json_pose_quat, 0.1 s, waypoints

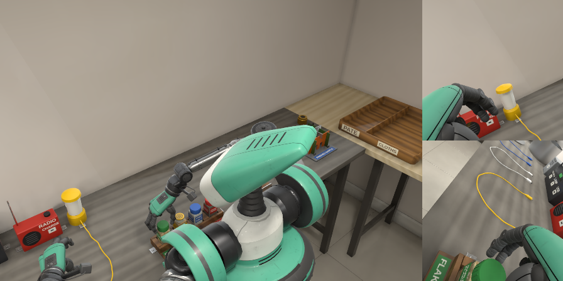R 402 68 101, -1 -2 -100, 15 99 -2, 55, tips 15 12 124, 24 82 126, 6 82 125, -10 41 66, -22 39 60. L 372 403 219, 41 -44 -80, -86 10 -50, 60, tips 15 -9 124, 24 -84 126, 6 -84 125, -10 -40 66, -22 -39 60. Base. Camera -464 542 1130, 64 -52 -56, -63 -77 0
{"right": {"position": [0.402, 0.068, 0.101], "rotation": [0.005, -0.076, -0.997, 0.008], "gripper": 0.055, "thumb": [0.015, 0.012, 0.124], "index": [0.024, 0.082, 0.126], "middle": [0.006, 0.082, 0.125], "ring": [-0.010, 0.041, 0.066], "little": [-0.022, 0.039, 0.060]}, "left": {"position": [0.372, 0.403, 0.219], "rotation": [0.027, -0.590, 0.743, -0.316], "gripper": 0.060, "thumb": [0.015, -0.009, 0.124], "index": [0.024, -0.084, 0.126], "middle": [0.006, -0.084, 0.125], "ring": [-0.010, -0.040, 0.066], "little": [-0.022, -0.039, 0.060]}, "base": [0.000, 0.000, 0.000]}

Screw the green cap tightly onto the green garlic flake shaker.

{"right": {"rotation": [0.007, 0.125, -0.992, 0.004], "gripper": 0.056, "little": [-0.021, 0.039, 0.060]}, "left": {"position": [0.373, 0.403, 0.219], "rotation": [0.027, -0.585, 0.748, -0.314], "gripper": 0.061, "ring": [-0.010, -0.041, 0.065], "little": [-0.021, -0.039, 0.060]}}
